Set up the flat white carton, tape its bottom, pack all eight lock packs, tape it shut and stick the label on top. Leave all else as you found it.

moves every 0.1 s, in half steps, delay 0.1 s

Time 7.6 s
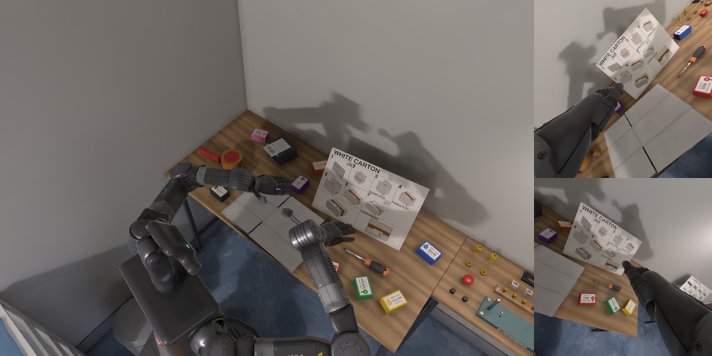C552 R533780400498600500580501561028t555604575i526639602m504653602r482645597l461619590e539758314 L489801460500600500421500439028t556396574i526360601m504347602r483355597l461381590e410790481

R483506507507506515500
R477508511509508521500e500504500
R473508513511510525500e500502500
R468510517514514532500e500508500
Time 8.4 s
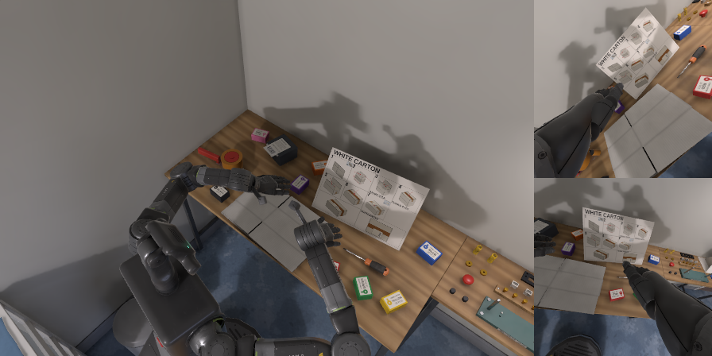C552 R522783406464592517584524549029t555604575i526640601m504653602r483645598l461619590e539760314 L490801460500600500421500439028t556396574i526360601m504347602r483355597l460379587e410789481

R447496526513530564500e502518497 Ll500498497
R447488526512534570500e501514498
R447482529508538575500l499503497e502518501
R450476528503542581500e502520501
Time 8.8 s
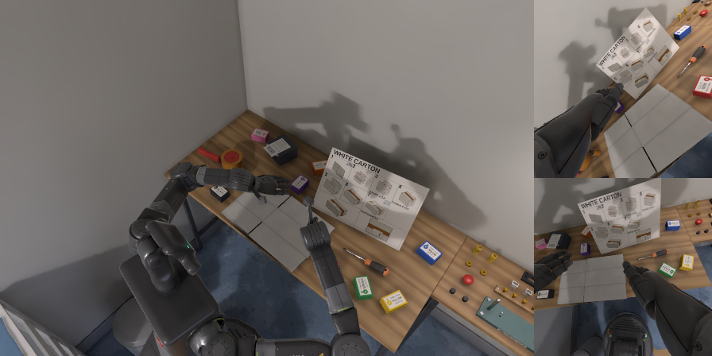C552 R510781412434567535575556535029t555604575i526640601m504653602r483645598l461619590e540763314 L490801460500600500421500439028t556396574i526360601m504347602r483355597l461379587e410789481

R455472529500544586500e502524501
R459464530497546594500l500502497e501524498
R467456528491548599500l500502497e501522496
R477452528484550604500l499503496e500524500
